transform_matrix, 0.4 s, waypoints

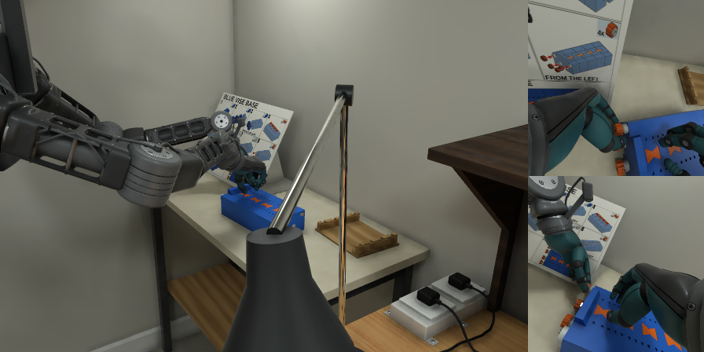R 638 62 86, 12 30 -95, 93 30 21, 20, tips 15 29 124, 23 64 125, 6 64 125, -10 40 66. L 656 151 53, -21 -76 -61, -74 -29 61, 14, tips 15 -26 124, 15 -67 125, 6 -44 74, -10 -40 66. Base. Camera 271 -1178 595, 29 89 -34, 95 -31 0
right matrix: -0.351 0.929 0.117 0.638 0.905 0.305 0.297 0.062 0.241 0.210 -0.948 0.086; gripper: 0.020; thumb: 0.015 0.029 0.124; index: 0.023 0.064 0.125; middle: 0.006 0.064 0.125; ring: -0.010 0.040 0.066
left matrix: 0.640 -0.739 -0.209 0.656 -0.579 -0.285 -0.764 0.151 0.505 0.610 -0.610 0.053; gripper: 0.014; thumb: 0.015 -0.026 0.124; index: 0.015 -0.067 0.125; middle: 0.006 -0.044 0.074; ring: -0.010 -0.040 0.066
base: 0.000 0.000 0.000

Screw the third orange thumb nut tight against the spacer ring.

left matrix: 0.638 -0.740 -0.212 0.657 -0.582 -0.282 -0.763 0.150 0.505 0.610 -0.611 0.054; thumb: 0.015 -0.027 0.124; middle: 0.006 -0.043 0.074; ring: -0.010 -0.040 0.065
